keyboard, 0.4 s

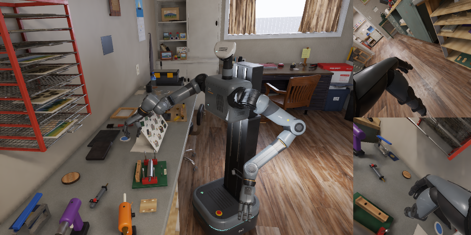R -270 592 1099, -6 100 -1, -99 -6 -13, 34, tips 17 21 123, 26 72 124, 6 72 124, -15 73 121. L 317 935 867, 0 100 1, 33 0 94, 96, tips 17 13 122, 29 -106 123, 6 -107 125, -18 -107 121. Base. Camera 1568, -2 41 91, 100 4 0

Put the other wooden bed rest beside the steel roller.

R> a20 r59 w94 j3 x1
